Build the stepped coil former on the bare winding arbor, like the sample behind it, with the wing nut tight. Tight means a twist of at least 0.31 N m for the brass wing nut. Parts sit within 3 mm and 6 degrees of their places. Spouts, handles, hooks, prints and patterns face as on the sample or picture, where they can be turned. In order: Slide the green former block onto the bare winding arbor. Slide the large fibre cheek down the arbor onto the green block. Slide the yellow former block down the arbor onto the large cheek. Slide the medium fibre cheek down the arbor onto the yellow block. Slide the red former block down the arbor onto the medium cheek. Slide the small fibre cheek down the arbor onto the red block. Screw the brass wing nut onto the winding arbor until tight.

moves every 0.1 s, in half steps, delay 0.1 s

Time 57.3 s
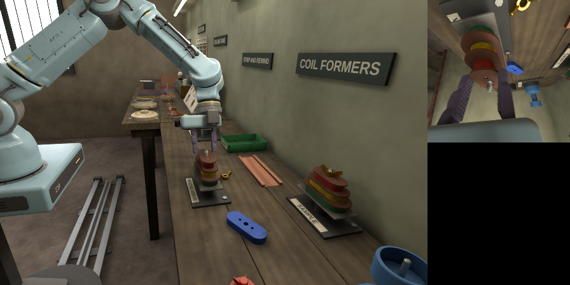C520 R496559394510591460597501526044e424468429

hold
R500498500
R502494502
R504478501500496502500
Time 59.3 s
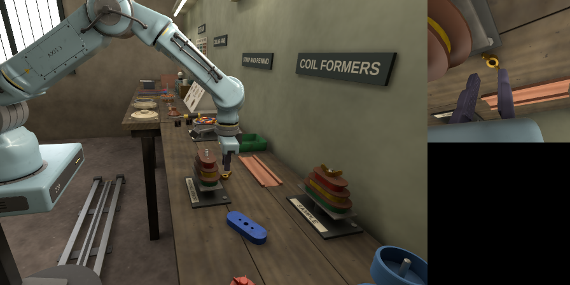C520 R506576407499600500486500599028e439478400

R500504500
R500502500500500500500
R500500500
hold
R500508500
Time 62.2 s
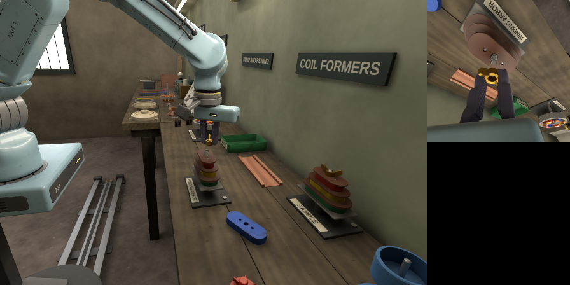C520 R491552389500600501405500530017e421459381

hold
hold
hold
R502504500500500502500
R502510500501500504500
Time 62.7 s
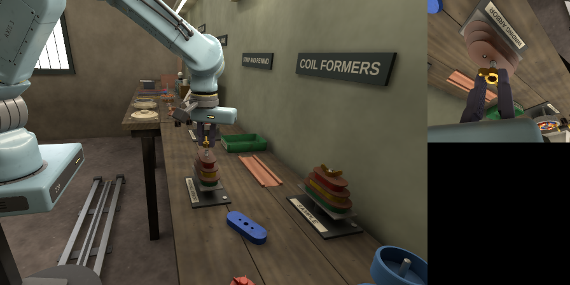C520 R491552388500600501404499528017e421459380

R500514500
R498516500
R500516500
R500518502500506500500
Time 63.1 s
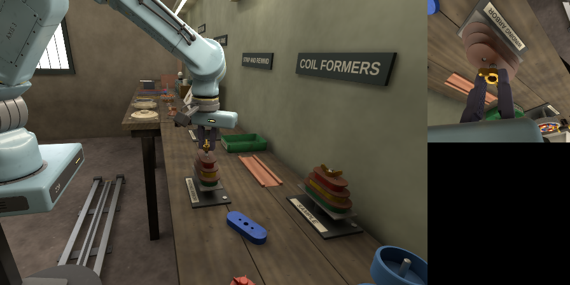C520 R491555388498600501404498528017e422460380

R501512504500534500500
R503504504500566500500
R505504505500582500500
R505504503500578500500
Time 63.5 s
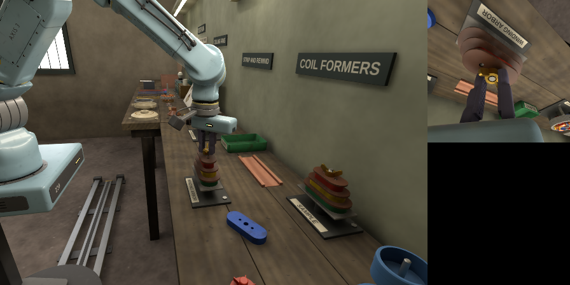C520 R491557389498600501418498558017e423460384

R502504502500550500500
hold
hold
hold
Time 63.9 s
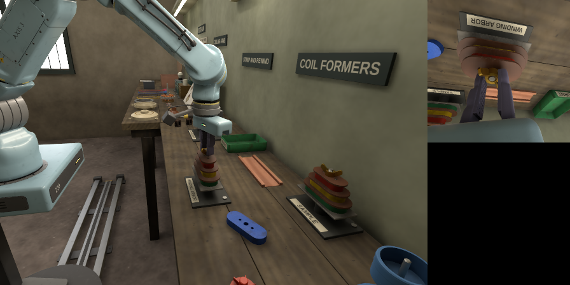C520 R491557390499600501439498579017e423460386

R500504500500500500533
hold
hold
hold
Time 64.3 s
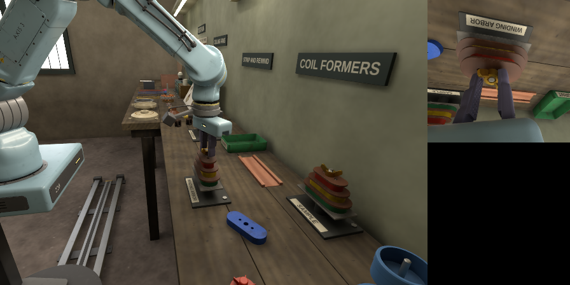C520 R491557390499600501439498579036e424461386

hold
hold
R505498503500508500500
R514496514498520498500
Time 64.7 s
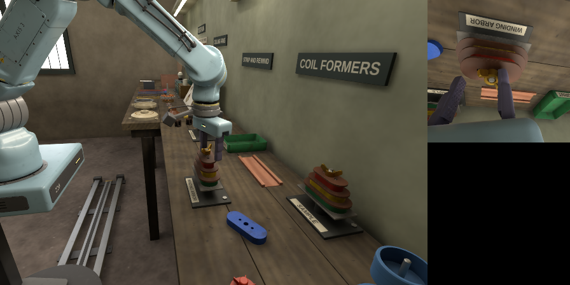C520 R491557390499600501439498580050e424461386

R529496506498526498500
R544500484500528500500
R532502455500530500500
R494502440500530500500
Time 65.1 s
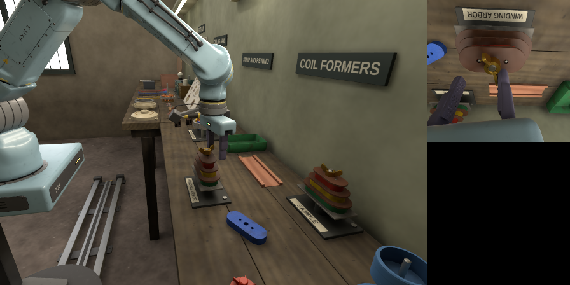C520 R498557388499600501456499590050e428464387

R456498456500530500500
R435500495500530500500
R449500537500530500500
R486500562500530500500
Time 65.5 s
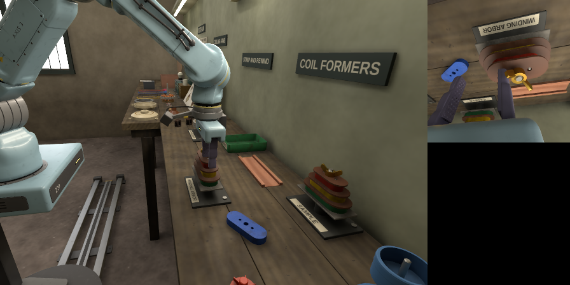C520 R489557383499600501478499597050e421458388

R529502552500530500500
R559502520500528500500
R556502478500528500500
R527502444500530500500
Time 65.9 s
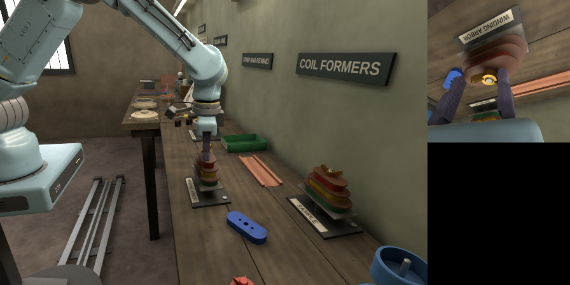C520 R496557390500600501500499600050e427463393

R482500442500530500500
R446500463500530500500
R439500508500530500500
R458500548500528500500
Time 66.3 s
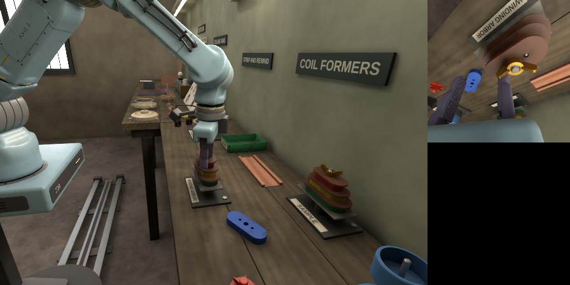C520 R491557382500600501523499597050e423459391

R499500563500528500500
R543500545500530500500
R560502508500530502500
R549504463500528502500
